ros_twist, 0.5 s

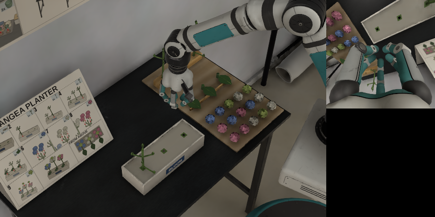R 579 77 216, -2 1 -100, 100 -9 -2, 26, tips 0 -21 146, 20 -6 147, 13 17 147, -13 17 147, -20 -6 146. Base. Camera 37 1121 1545, 32 -56 -76, -87 -49 0

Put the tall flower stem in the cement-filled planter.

twist: {linear: {x: 0.066, y: -0.217, z: 0.024}, angular: {x: 0.01, y: 0.00, z: 0.04}}
gripper: {position: 0.027}
thumb: {thumb_x: 0.000, thumb_y: 0.000, thumb_z: 0.000}
index: {index_x: 0.000, index_y: 0.000, index_z: 0.000}
middle: {middle_x: 0.000, middle_y: 0.000, middle_z: 0.000}
ring: {ring_x: 0.000, ring_y: 0.000, ring_z: 0.000}
little: {little_x: 0.000, little_y: 0.000, little_z: 0.000}
cmd_vel: {linear: {x: 0.000, y: 0.000}, angular: {z: 0.000}}
